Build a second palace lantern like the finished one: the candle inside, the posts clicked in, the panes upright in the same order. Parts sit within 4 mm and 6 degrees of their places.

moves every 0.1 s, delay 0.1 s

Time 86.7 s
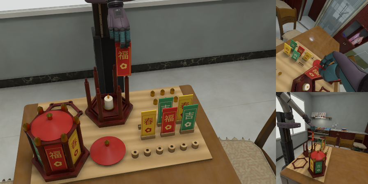C542 R485649490501600498524498403000t517545621i522560623m504558621r490540566l479539560e415541542

R455474551500497499500e504456594
R456479549500497499500e515460593
R458485547e526466587
R466505538500498500500e500492552
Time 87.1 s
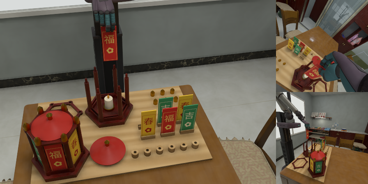C542 R471641506502600497527497404000t517545621i522560623m504558621r490540566l479539560e413528570

R477527526e463526510
R487546514e431559473
R494556505e423579455
R498559501e432589452
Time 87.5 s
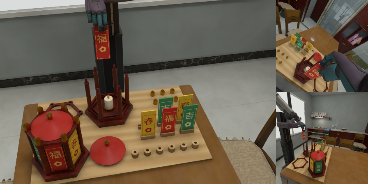C542 R463649514502600497528497404000t517545621i522560623m504558621r490540566l479539560e406532580

R501560501
R502560502
R502560502e468587471
R502560502e476583478
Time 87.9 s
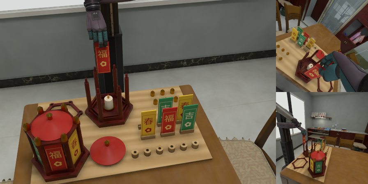C542 R463668514503600498528497404000t517545621i522560623m504558621r490540566l479539560e387560566

R501559501e482579486
R501553501e489567491
R501545502e493555496
R501530502
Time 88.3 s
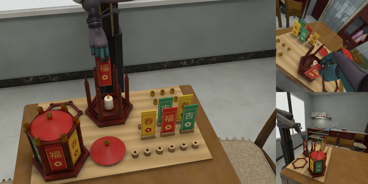C542 R463686514502600498528497404000t517545621i522560623m504558621r490540566l479539560e380585560

hold
R500506501
hold
hold
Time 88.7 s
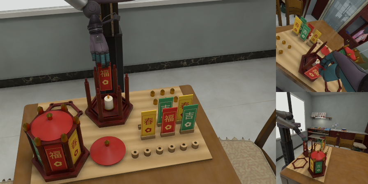C542 R463692514502600498528497404000t517545621i522560623m504558621r490540566l479539560e379594560

hold
R502503496499499499500
R503505492499498498500
R503505490
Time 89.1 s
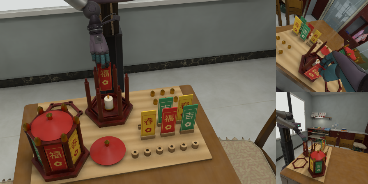C542 R463692514503600497529497404000t517545621i522560623m504558621r490540566l479539560e379594560

R503503490
R503501491
R502500492
hold
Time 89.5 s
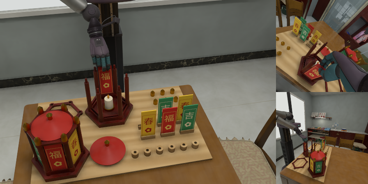C542 R464694510504600497530496405000t517545621i522560623m504558621r490540566l479539560e380595558

hold
R501499500
hold
hold
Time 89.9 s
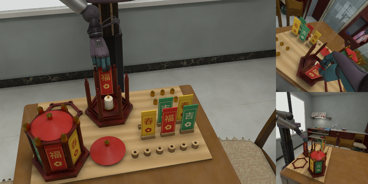C542 R464694509504600497530496405000t517545621i522560623m504558621r490540566l479539560e380595557

hold
hold
hold
R501499501
